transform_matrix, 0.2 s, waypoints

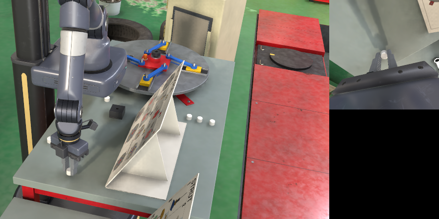R 138 -428 26, 0 0 -100, 94 -35 0, 20. Base. Camera 546 -1459 1011, -11 82 -56, 98 19 9
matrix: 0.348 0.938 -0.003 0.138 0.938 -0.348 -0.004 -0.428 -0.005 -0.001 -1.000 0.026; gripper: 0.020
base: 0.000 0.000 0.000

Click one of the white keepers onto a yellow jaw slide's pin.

matrix: 0.356 0.935 0.009 0.138 0.935 -0.356 -0.003 -0.428 0.001 0.010 -1.000 0.059; gripper: 0.000
base: 0.001 0.000 0.000
